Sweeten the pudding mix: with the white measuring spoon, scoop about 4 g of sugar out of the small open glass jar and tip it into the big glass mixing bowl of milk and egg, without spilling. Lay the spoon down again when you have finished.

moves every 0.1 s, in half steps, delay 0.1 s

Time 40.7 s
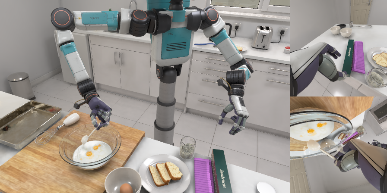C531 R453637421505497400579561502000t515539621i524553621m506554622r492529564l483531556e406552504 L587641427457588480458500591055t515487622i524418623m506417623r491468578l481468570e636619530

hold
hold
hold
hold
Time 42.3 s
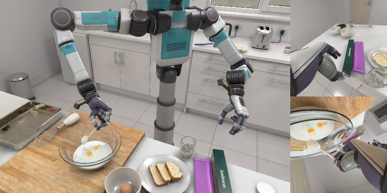C531 R453637421505497400579561502000t515539621i524553621m506554622r492529564l483531556e407552504 L587641427457588480458500591055t515487622i524418623m506417623r491468578l481468570e636619530

hold
hold
hold
hold
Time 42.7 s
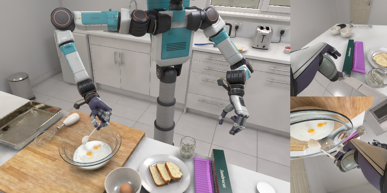C531 R453637421505497400579561502000t515539621i523553621m506553622r492529564l483531556e407552504 L587641427457588480458500591055t515487622i524418623m506417623r491468578l481468570e636619530

hold
hold
hold
hold
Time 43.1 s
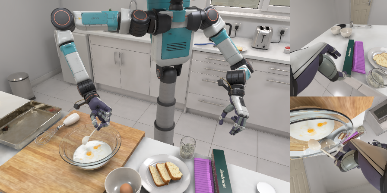C531 R453637421505497400579561502000t515539621i523553621m506553622r492529564l483531556e407552504 L587641427458588480458500591055t515487622i524418623m506417623r491468578l481468570e636619530

hold
R498500502
hold
hold
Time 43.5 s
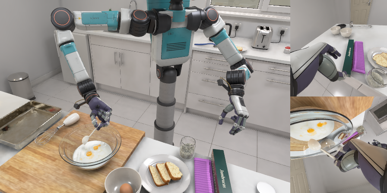C531 R453637421504497400579561502000t515539621i523553621m506553622r492529564l483531556e407552504 L587641427457588480458500591055t515487622i524418623m506417623r491468578l481468570e636619530

hold
hold
hold
Rt500510497m500496498
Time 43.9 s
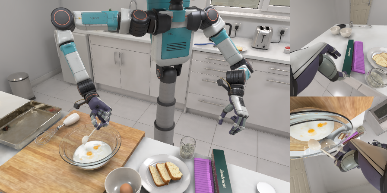C531 R453637421504497400579561502000t515539621i523553621m506553622r492529564l483531556e407552504 L587641427457588480458500591055t515487622i524418623m506417623r491468578l481468570e636619530

hold
hold
hold
hold
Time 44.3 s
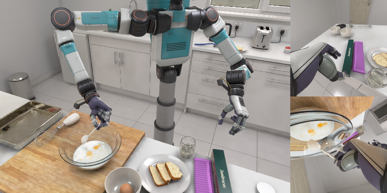C531 R453637421504497400579561502000t514540622i523553621m506554622r492529564l483531556e406552504 L587641427457588480458500591055t515487622i524418623m506417623r491468578l481468570e636619530

hold
hold
hold
hold
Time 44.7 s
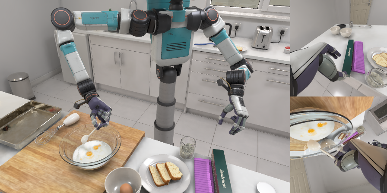C531 R453637421504497400579561502000t514540622i523553621m506554622r492529564l483531556e407552504 L587641427457588480458500591055t515487622i524418623m506417623r491468578l481468570e636619530

hold
hold
R500498502 L500498504
hold
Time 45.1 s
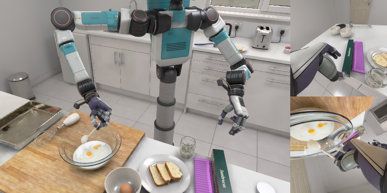C531 R452636422504497400579561502000t514540622i523553621m506554622r492529564l483531556e406552504 L586641428457588480458500591055t515487622i524418623m506417623r491468578l481468570e636619530

hold
hold
hold
hold
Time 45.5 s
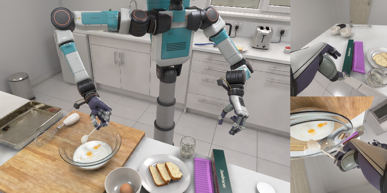C531 R452636421504497400579561502000t514540622i523553621m506554622r492529564l483531556e406552504 L587641427457588480458500591055t515487622i524418623m506417623r491468578l481468570e636620530

hold
hold
hold
hold
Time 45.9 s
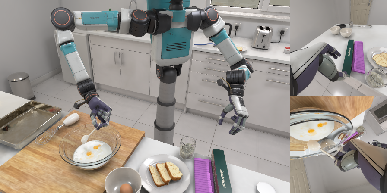C531 R453637421504497400579561502000t514540622i523553621m506554622r492529564l483531556e406552504 L587641427457588480458500591055t515487622i524418623m506417623r491468578l481468570e636619530

hold
hold
hold
hold
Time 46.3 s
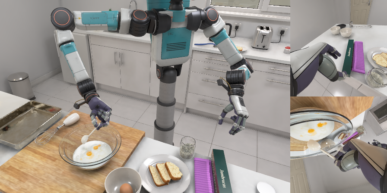C531 R453636421504497400579561502000t514540622i523553621m506554622r492529564l483531556e406552504 L587641427457588480458500591055t515487622i524418623m506417623r491468578l481468570e636619530

hold
hold
hold
R496474500502506484500
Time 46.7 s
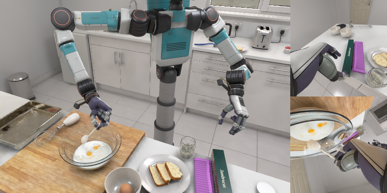C531 R453636421504497400579561502000t514540622i523553621m506554622r492529564l483531556e406552504 L587641427457588480458500591055t515487622i524418623m506417623r491468578l481468570e636619530

R492448500504512468500t502510496i499496499m500495498
R488436502506514460500
R486436502508516456500
R484446502510520452500
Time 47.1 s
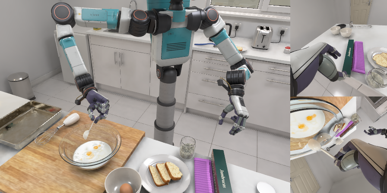C531 R450624421494502400593536495000t515540622i523554621m506554622r492529564l483531556e406546512 L587641427457588480458500591055t515487622i524418623m506417623r491468578l481468570e636619530

R484460504512524450500
R490476508514526450500e500496524
R496488514516526450500e500502522
R502496522518526450500e500502518
